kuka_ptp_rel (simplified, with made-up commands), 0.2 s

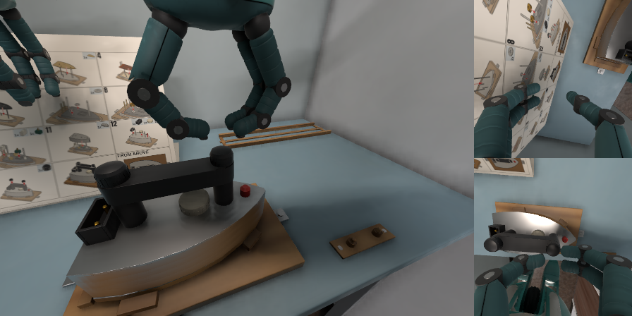R joints 122 42 -98 116 -72 66 -16, 347 -16 161, 0 0 -100, 29 -96 -1, 20, tips 0 -19 129, 12 18 130, -12 18 130. L joints 106 71 -88 101 -75 83 -109, 476 242 192, 0 0 -100, -93 -36 -1, 40, tips 0 30 146, 12 -27 146, -12 -28 147. Torso joints 473. Base. Head -8 32. Camera 197 -12 227, 84 -12 -53, -14 -99 0

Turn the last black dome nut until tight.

R: PTP_REL {A1 -1.08, A2 -0.72, A3 -0.83, A4 0.07, A5 -1.65, A6 -1.02, A7 0.73}
R: GRIP(20.9)
L: GRIP(40.5)
